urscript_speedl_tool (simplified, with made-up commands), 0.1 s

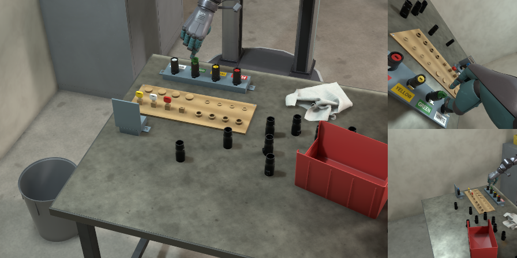R -26 1087 1616, -26 97 5, -35 -4 -94, 7, tips 15 31 122, 15 69 123, 6 36 86, -9 32 78, -18 32 70. Base. Camera 1192, -2 66 75, 100 3 0

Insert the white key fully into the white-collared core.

speedl(in_tool([-0.056, 0.137, -0.004, 0.03, -0.01, -0.05]), a=5)
rq_move(244)
set_thumb([0.000, 0.010, 0.004])
set_index([-0.001, -0.016, -0.004])
set_middle([0.000, 0.000, 0.000])
set_ring([0.000, 0.000, 0.000])
set_little([0.000, 0.000, 0.000])
set_base([0.000, 0.000, 0.00])
